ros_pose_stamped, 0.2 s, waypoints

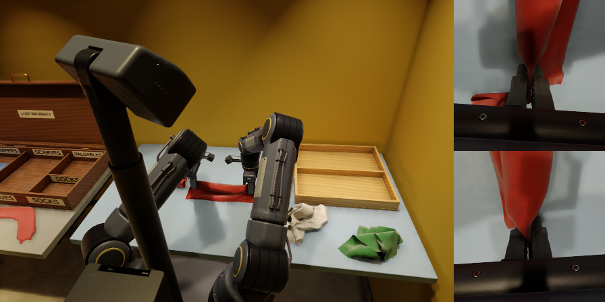R 543 -128 821, 0 0 -100, 100 -1 0, 5. L 554 118 822, 0 0 -100, -100 1 0, 5. Base. Camera -358 -233 1634, 81 17 -56, 16 -98 -7
right_pose: {position: {x: 0.5429, y: -0.1275, z: 0.8211}, orientation: {x: -0.709, y: -0.705, z: -0.001, w: 0.000}}
right_gripper: {position: 0.0045}
left_pose: {position: {x: 0.5541, y: 0.1178, z: 0.8222}, orientation: {x: 0.705, y: -0.709, z: -0.002, w: 0.001}}
left_gripper: {position: 0.0050}
base: {forward: 0.0000, left: 0.0000, turn_left: 0.000}

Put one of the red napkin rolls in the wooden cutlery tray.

right_pose: {position: {x: 0.5407, y: -0.1299, z: 0.8425}, orientation: {x: -0.709, y: -0.705, z: -0.001, w: 0.000}}
right_gripper: {position: 0.0042}
left_pose: {position: {x: 0.5484, y: 0.1153, z: 0.8431}, orientation: {x: 0.705, y: -0.709, z: -0.003, w: 0.001}}
